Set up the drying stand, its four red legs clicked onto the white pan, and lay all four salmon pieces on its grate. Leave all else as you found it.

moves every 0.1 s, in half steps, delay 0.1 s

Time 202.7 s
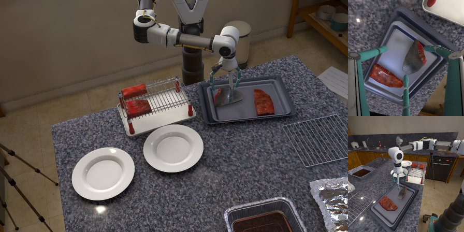C548 R542791548502599489486511598109t500439699i553530700m447531699e453711567

R492500567462492494500t500503500i498499500m502499500
R491506557468494496500t500505500i496498500m504497500
R489516547478496497500t500505500m504497500
R488526533488498499500t500505500i496498500m504497500
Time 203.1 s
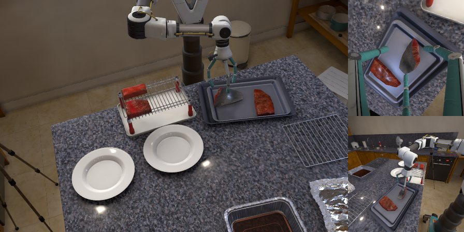C548 R540792556505595470484530594103t500443699i550529700m450529699e450708567

R489530521494498498500t500505500i496498500m505498500
R493522512i496498500m504498500
Rt500503500i496498500m504498500
R500502504t500509499i489493499m511494499
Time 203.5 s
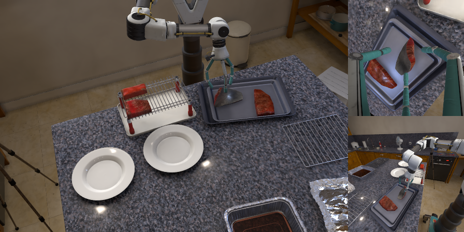C548 R538796559507594466483534592091t500448699i545526700m455526699e449709567

Rt500501500i499499500m501500500
Rt500498500m498501500
hold
Rt500501500i499499500m501499500
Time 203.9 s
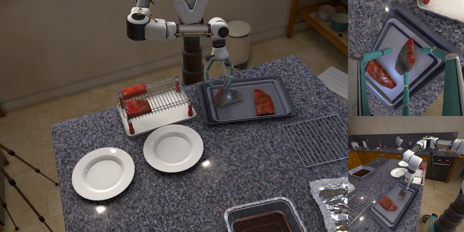C548 R538797559507594467483534592088t500449699i544525700m456525699e449710567

R496498504498492500500t500503500i496498500m504498500
R490500507494482498500t500501500i499500500m501500500
R484502507490470497500t500502500i498499500m502499500
R480504509488464497500t500507499i493496499m507495499
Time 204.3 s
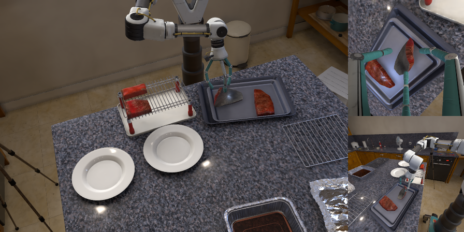C548 R537797559509593465477536591083t500451699i541524700m459524699e447709567

R480506507488464497500t500501500i499500500m500499500e446494509
R486508507490468497500t500500501i501500500m499500500
R494514500494478498500t500498501
R502524494496488500500t500501500i499499500m501500500
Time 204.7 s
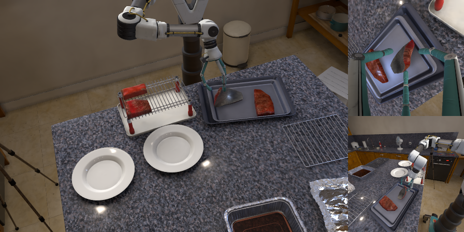C548 R535798560520590462459543581079t500453700i540523699m460523699e437709569

R507532490498494500500t500507500i493496500m507497500
R511536487t500512500i490494500m510494500
R509532487t500504500i496498500m504497500
R507528490t500501500m500500501
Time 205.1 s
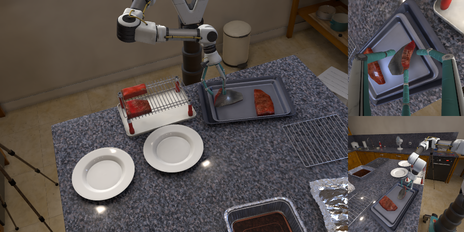C548 R536804558521590462457543579063t500463700i532518699m465519699e438713569

R505526490t500503500i497499500m504498500
R505524490m505498500
R506516492m505498500
Ri499499500m502500500
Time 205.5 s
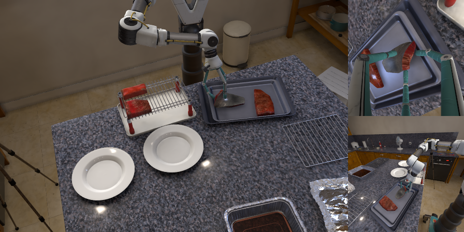C548 R537808556521590462457543579061t500466700i530517699m463521700e439715568

Rt500506499i494496499m509496499
Rt500501500i499499500m504499500
Rt500506500i495497500m509496500
Rt500509501i491495501m500501500
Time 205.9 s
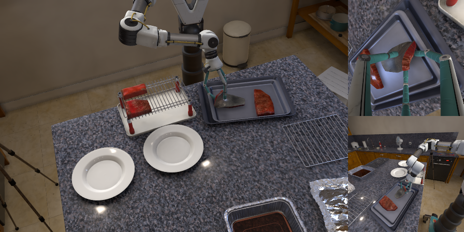C548 R537809556521590462457543579057t500469699i528516699m463521700e439716568

Rt500512500i490494500
Rt500512500i489494500
Rt500506500i489493500
Rt500506500i494495499
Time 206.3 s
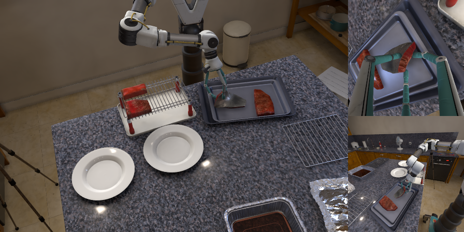C548 R537809555520590462457543579044t500480700i520514701m464521700e439716568

Rt500504499m503498500
Rt500510497i490491495m510494498
Rt500514495i484488493m516491497
Rt500515495i482487493m515491497
Rm510493498
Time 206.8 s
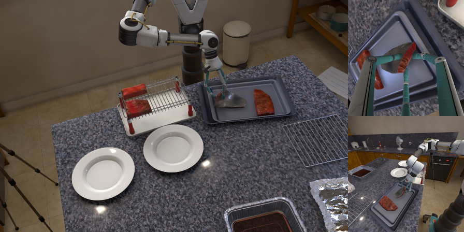C548 R537809555520590462457543579035t500483700i516513700m471517698e439716568

Rt500514496i486486494m507495498
Ri486486495
Rt500514496
hold
Rt500514496m506495499
R508498496504508500500i487485494
R517498485508518502500t500514496
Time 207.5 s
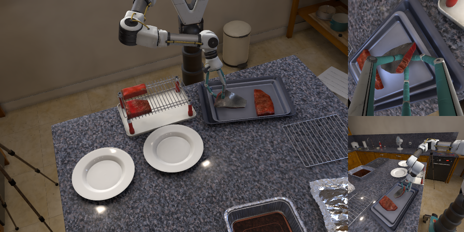C548 R537809555520590462457543579026t500485699i511514699m478514697e439716568

R526498472514526503500i486485494e536500494
R532498466516530505500t500514496e544502494
R534498468516528505500t500514496
R535500476514526503500m506495498
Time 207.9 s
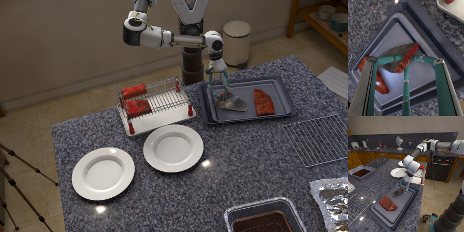C548 R540809551513593467469536588025t500487699i510516699m478514698e447716567

R539500482510520501500m506495498
R541500486506514500500t500513496
R546500491504510500500
R548500493504508500500
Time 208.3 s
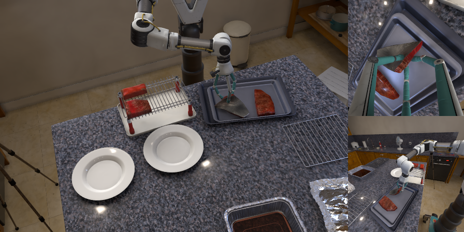C548 R545809548508596472480529594025t500488699i510517699m479514698e455718567

R550500495504506500500i487481494
R550498495504506498500m506494498
R550498497502506498500t500513496
R550498497502506498500
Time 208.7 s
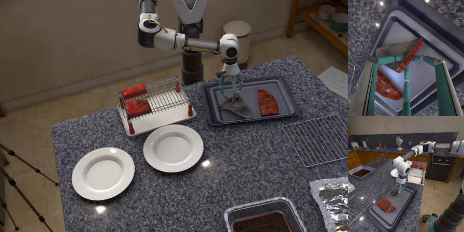C548 R551810547506596474484526595025t500488699i511517700m480514698e461719567

R550498499502506498500
R548498499504506498500
R538498500
hold
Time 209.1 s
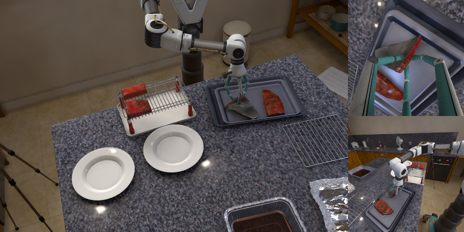C548 R557810546505597476488525596024t500488699i512515700m480514698e468720568

hold
hold
hold
R508498504
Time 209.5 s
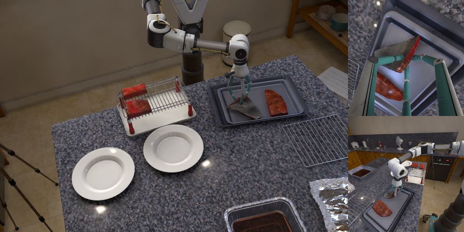C548 R560810546505597477489524596024t500488699i511515700m480514698e470721568

hold
R502496504500494500500
R494492506498482502500i485483493
R486488509498470504500
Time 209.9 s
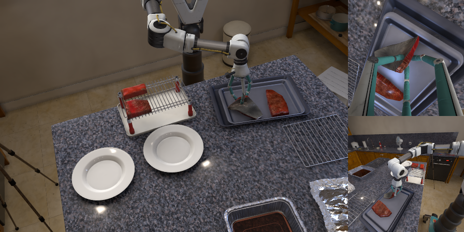C548 R560809546505597477488524596024t500488699i511515700m480514698e470721568

R481486511498460506500
R479484513498456506500
R479484513496454506500m506495498
R479486513496454508500
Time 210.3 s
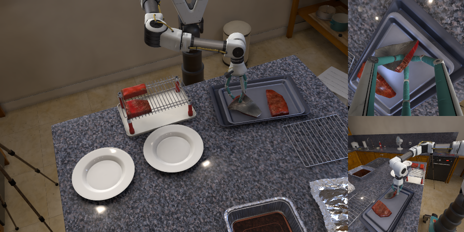C548 R557808547507597477468524592024t500487699i509515700m479513698e465719567

R481490513496454508500t500515495
R483492515497454510500
R483492515497454510500
R483488513497454510500
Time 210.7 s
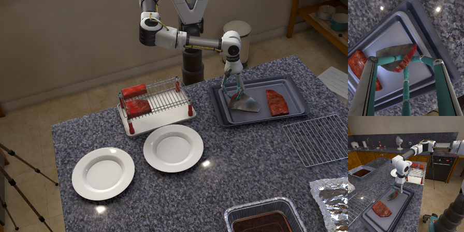C548 R553806550509597477440524576022t500487700i507515699m480512697e460716567

R483488511496454508500
R483490511496454508500
R482494509496454508500e474484499
R482494509497454510500e478486501
